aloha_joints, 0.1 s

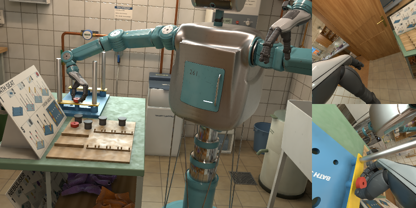R joints 53 79 -79 43 144 -87 -159, 326 -605 83, 35 7 -93, -21 98 0, 33, tips 15 22 125, 21 71 125, 4 69 126. L joints 89 77 -28 118 99 -106 27, 354 360 474, 1 0 -100, -97 26 -1, 96, tips 15 12 123, 21 -106 124, 4 -106 125. Torso joints 356. Base. Camera 1266 641 610, -75 -58 -33, -63 77 8
[1.545, 1.339, -0.482, 2.055, 1.724, -1.858, 0.465, 1.00, 0.015, 0.012, 0.123, 0.021, -0.106, 0.124, 0.004, -0.106, 0.125, 0.931, 1.382, -1.373, 0.756, 2.509, -1.524, -2.779, 0.35, 0.015, 0.022, 0.125, 0.021, 0.071, 0.125, 0.004, 0.069, 0.126, 0.356, 0.000, 0.000, 0.000]

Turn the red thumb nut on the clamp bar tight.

[1.545, 1.340, -0.482, 2.055, 1.725, -1.858, 0.465, 1.00, 0.015, 0.012, 0.123, 0.021, -0.106, 0.124, 0.004, -0.106, 0.125, 0.922, 1.440, -1.371, 0.882, 2.524, -1.381, -2.430, 0.17, 0.016, 0.035, 0.122, 0.020, 0.063, 0.124, 0.004, 0.068, 0.125, 0.356, 0.000, 0.000, 0.000]
